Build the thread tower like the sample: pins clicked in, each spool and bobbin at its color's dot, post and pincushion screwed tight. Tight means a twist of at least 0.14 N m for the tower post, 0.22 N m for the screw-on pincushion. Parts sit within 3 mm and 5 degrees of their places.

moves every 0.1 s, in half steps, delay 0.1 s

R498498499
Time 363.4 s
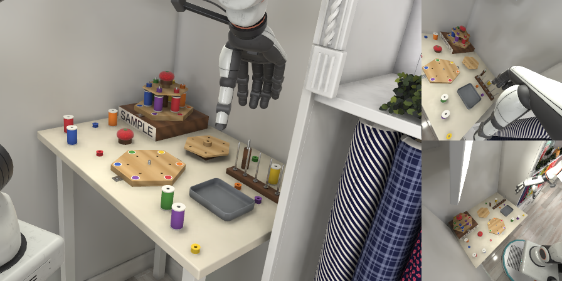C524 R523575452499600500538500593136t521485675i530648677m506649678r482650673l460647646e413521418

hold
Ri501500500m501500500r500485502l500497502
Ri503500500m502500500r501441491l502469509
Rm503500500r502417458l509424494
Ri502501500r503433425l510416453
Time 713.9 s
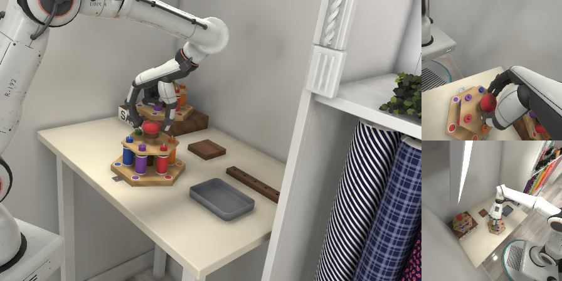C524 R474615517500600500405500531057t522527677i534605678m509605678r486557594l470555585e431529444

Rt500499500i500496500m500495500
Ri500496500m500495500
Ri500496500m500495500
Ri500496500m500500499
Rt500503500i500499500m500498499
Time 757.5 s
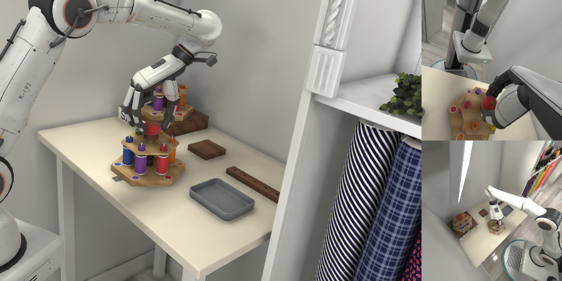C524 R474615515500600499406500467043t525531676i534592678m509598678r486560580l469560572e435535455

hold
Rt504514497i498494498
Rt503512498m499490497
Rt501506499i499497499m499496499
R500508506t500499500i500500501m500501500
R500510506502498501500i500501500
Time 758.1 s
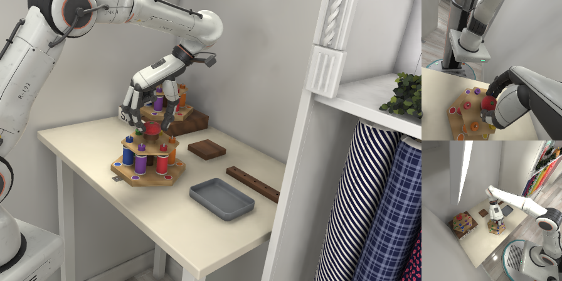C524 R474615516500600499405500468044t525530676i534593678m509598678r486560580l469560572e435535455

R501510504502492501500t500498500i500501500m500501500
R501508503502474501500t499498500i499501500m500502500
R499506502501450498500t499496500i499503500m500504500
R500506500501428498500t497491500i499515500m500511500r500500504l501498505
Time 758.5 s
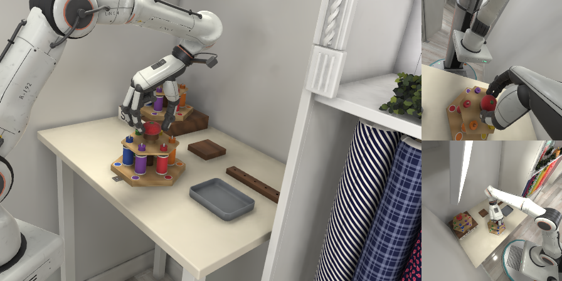C524 R474616516499600500411500455050t525527676i535597678m509601678r486560580l469560572e435536458

R500502500500414500500t496490500i499516499m500509500r500498505l500498504
R501498498498412499500t497496500i499510499m500505500r500497510l501497508
R501498498499420497500t499502500i500501500r500498507l500500505
R501498498499440497500t500505500i500498500r500500505l500501504
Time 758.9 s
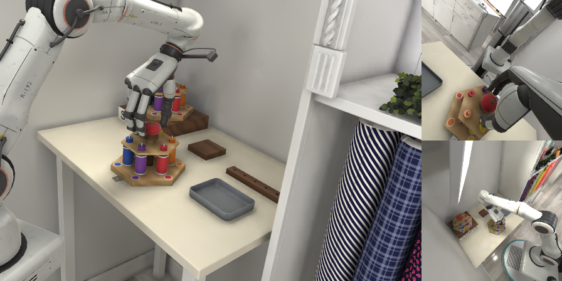C524 R474616517499600501446500416072t522518676i533612678m509610678r486558586l469557578e431536461

R498500499498468499500i500498500r500500503l500500502
Rt499502500i500499500r500500503
Rl501499502
hold
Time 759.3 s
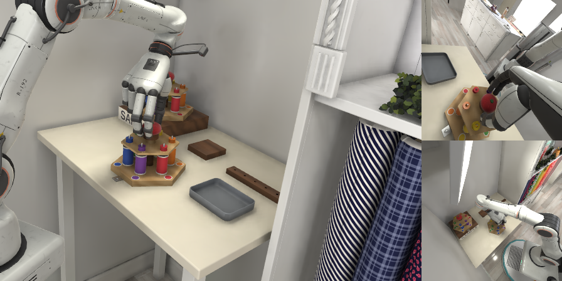C524 R474616517500600500471500404066t521523676i533610678m509610678r486558593l469557583e427535461

Rt500504500i500496500m500495500l501499502
hold
Rt500504500i500496500m500495500
Rt500504500i500496500m500495500
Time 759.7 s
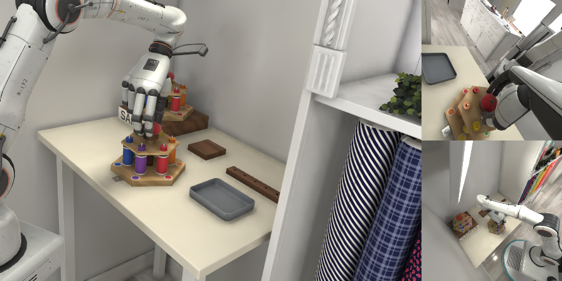C524 R474616517500600500471500404058t521527676i533606678m509605678r486558593l470556584e427535461

Ri500496500m500495500
Rt500498500i500496500m500495500
Rt500498500i500496500m500495500
Ri500496500m499500500
R501498498i500496500
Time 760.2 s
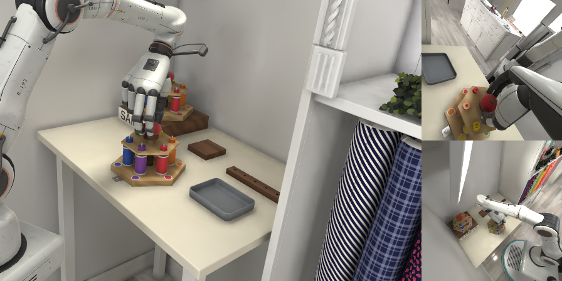C524 R474616517500600500471500404053t521526677i533600678m509600678r486558593l470556584e427535461

Rt500503500i500501500m500498499
Rt501510499i500497499m500494498r500500498l500500498
Rt501517497i499494498m500491497r500500496l500500496
Rt501519496i499491498m500489497r500500496l501501496
Rt501518497r500500496l501501496
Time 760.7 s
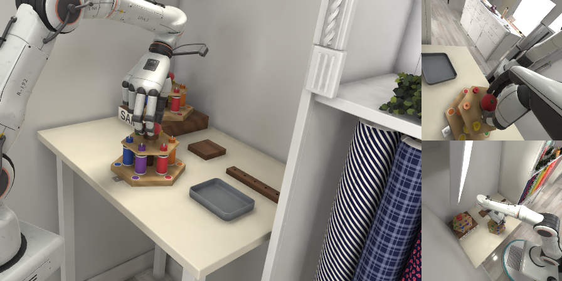C524 R474616517500600500471500404049t521529676i533599677m509599678r486558590l470556581e427535461

Rt501518497i499491499m500489497r500500496l501501497
Rr500501496l500501497
Rr500501496l500501497
hold
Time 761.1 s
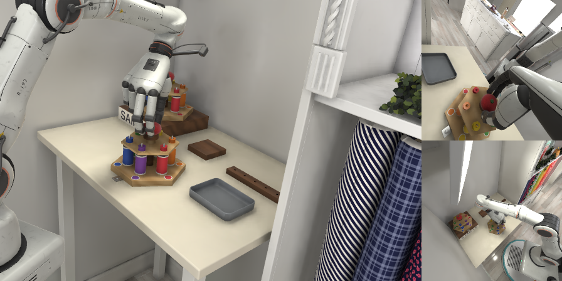C524 R474616517500600500471500404048t521529676i534598678m509599678r486558585l470557577e427535461

Rr499501496l500501497
hold
hold
Rr500502498l500501498
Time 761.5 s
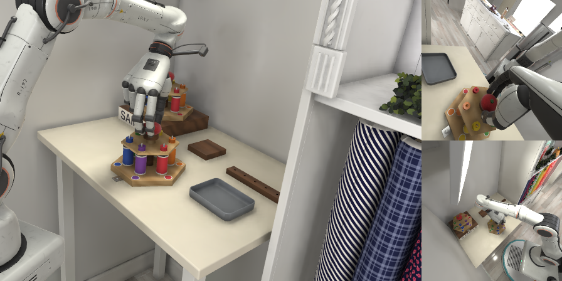C524 R474616517500600500471500404048t521529676i534598678m509599678r486560580l469559573e427535461

hold
hold
R501496498
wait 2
R501496498500508500500
R501496498500516500500
R501496498500526500500
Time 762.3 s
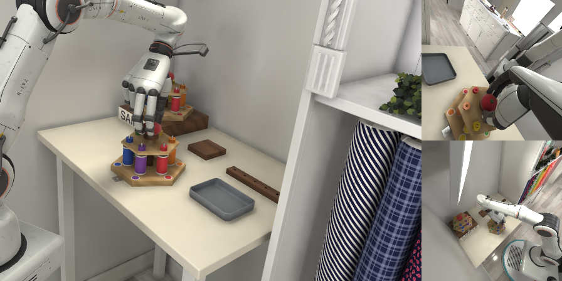C524 R474616517500600500469500405048t521529676i534598678m509599678r486561580l469560572e428535461

R499496497502534501500
R498496499502536501500t507518497m499488496
R498496499500536500500
R496496499500524500500t511518497
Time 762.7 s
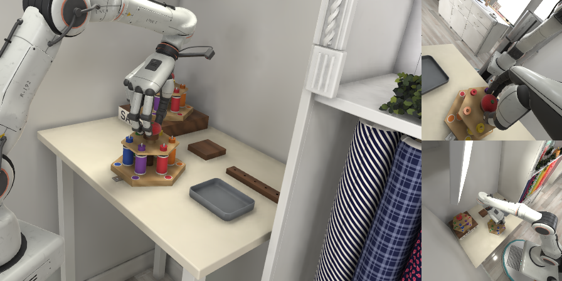C524 R474616516500600500449500414047t515530676i534597678m510600678r486561580l469560572e431536461

Rt513518497
hold
R498498499t515518497
Rt511514498i498495498m499490497
R498496499t504505499i499498499m500497499
Rt499499500i500501500m500501500
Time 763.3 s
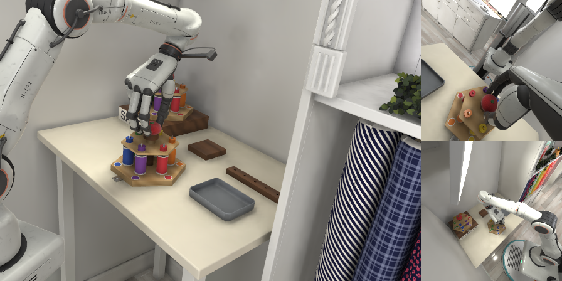C524 R474616517500600500442500419048t515530676i534597678m510600678r486561580l469560572e432537461

Rt499499500m500501500
Rt500498500i500501500m500501500
Rt500498500i500502500m500502500
Rt501495500i500507500m500506499r500499502l500499502
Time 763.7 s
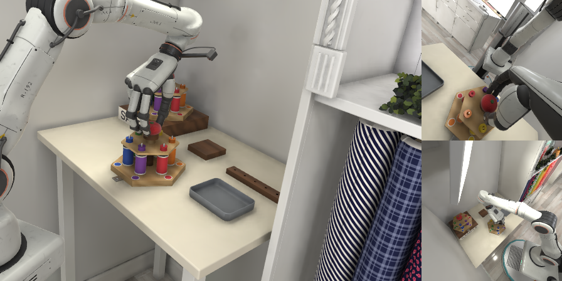C524 R474616517500600500440500420052t514528676i535600678m510602679r486561580l469560572e432537461

R499498497t504494500i499512500m499508499r500498506
Rt505497501i499508500m499505500r500498505l501497507
R499492497t505500501r500498509l502496506e501492498
R501480498l501498507e501480498
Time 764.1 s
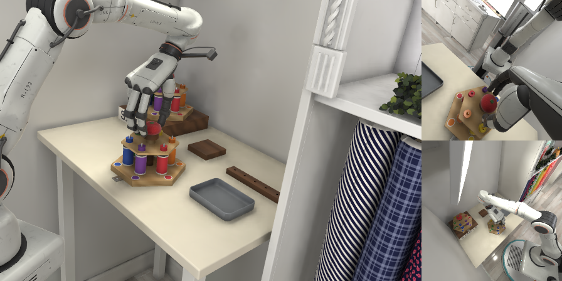C524 R474616517500600500440500420066t518522676i534610678m509610678r486558585l469558576e432537461

R501464498r500499506l501500505e500466500
R499452497t501500500e501458498
R499444497r500500502l500500502e499456497
R498450499e500458500
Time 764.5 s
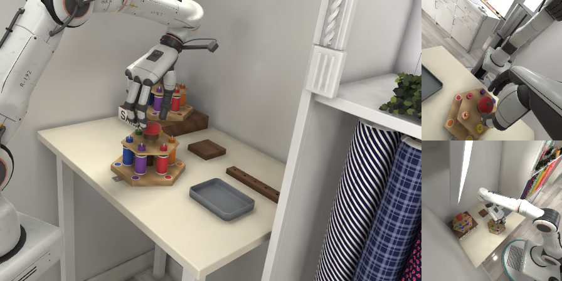C524 R474609517500600500440500420065t520523677i534610678m509610678r486557593l470556583e432530461

R500456500e500460500
R501458498e500458500
R499456497e501456498
R499458497e500458500
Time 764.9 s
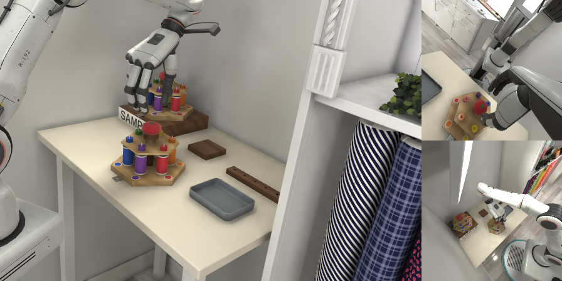C524 R474598517500600500440500420066t521523677i534610678m509610678r486557593l469555584e432521461

R501456498e500458500
R501456498e500458500
R499462497e500458500
R499474497e500462500
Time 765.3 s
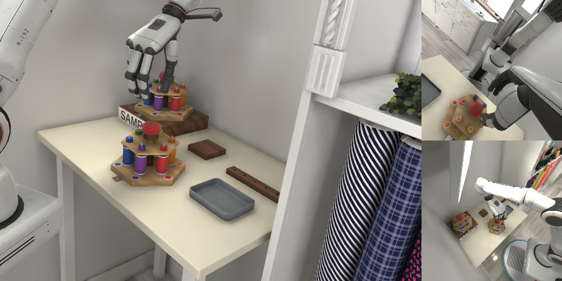C524 R474589517500600500440500420066t521523677i534610678m509610678r486557594l469555584e432511461

R499488497
hold
hold
hold
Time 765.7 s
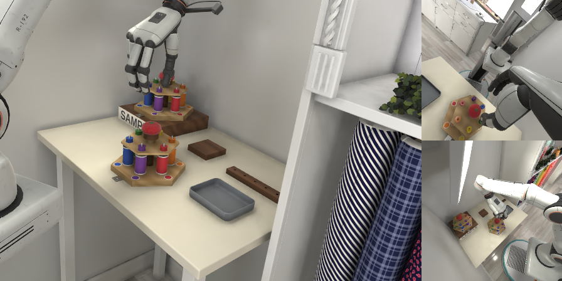C524 R474586517500600500440500420066t521523677i534610678m509610678r486557594l469555584e432507461

hold
hold
hold
hold
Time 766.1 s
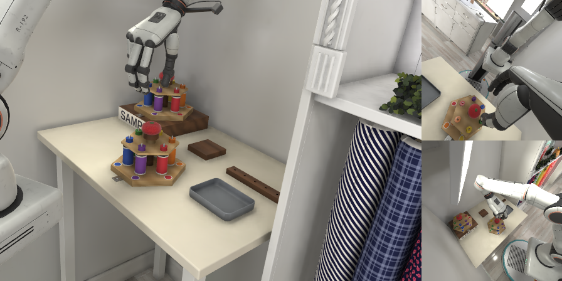C524 R474586517500600500440500420066t521523677i534610678m509610678r486557594l469555584e432507461

hold
hold
hold
hold
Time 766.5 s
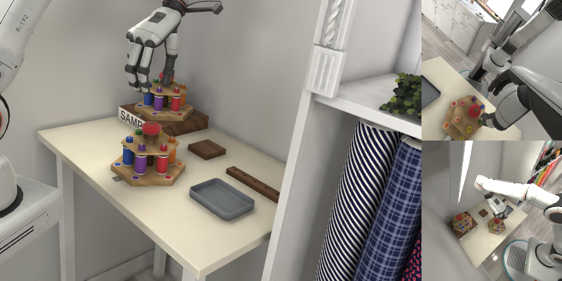C524 R474586517500600500440500420066t521523677i534610678m509610678r486557594l469555584e432507461

done
